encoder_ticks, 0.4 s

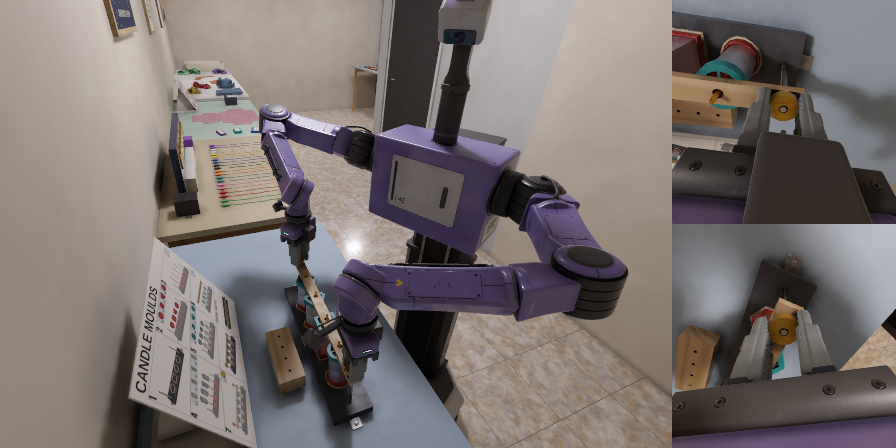R joints 122 65 51 135 67 88 122, 366 -220 142, 0 0 -100, -99 -13 0, 27. L joints 93 32 81 90 -57 -99 -122, 534 110 142, 0 0 -100, 50 87 0, 27. Torso joints 766. Base. Camera 872 341 718, -65 -55 -52, -66 75 3
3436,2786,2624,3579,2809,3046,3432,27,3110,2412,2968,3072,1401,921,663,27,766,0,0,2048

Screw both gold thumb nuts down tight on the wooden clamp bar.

3442,2784,2618,3578,2813,3042,3356,39,3112,2410,2965,3071,1401,924,674,0,766,0,0,2048
